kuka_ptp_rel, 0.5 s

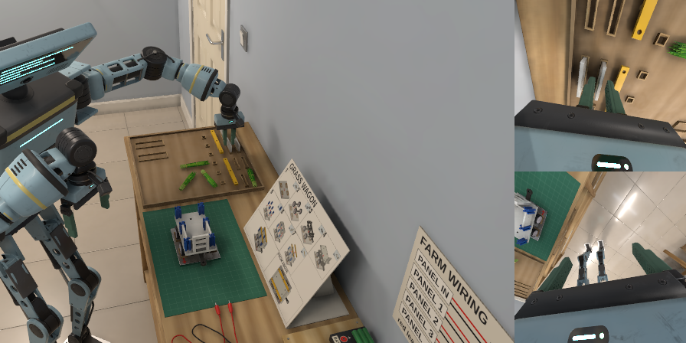R joints 114 38 -67 100 -80 115 -115, 458 -195 330, 0 0 -100, 0 -100 0, 110. L joints 109 80 -113 69 98 -70 -60, 401 668 42, 0 0 -100, -74 -67 0, 20. Torso joints 472. Base. Camera 1216 -944 1220, -32 74 -59, 91 42 5

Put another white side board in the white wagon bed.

L: PTP_REL {A1 -0.34, A2 -0.17, A3 -0.07, A4 -0.28, A5 0.21, A6 0.34, A7 -0.16}
L: GRIP(0.0)
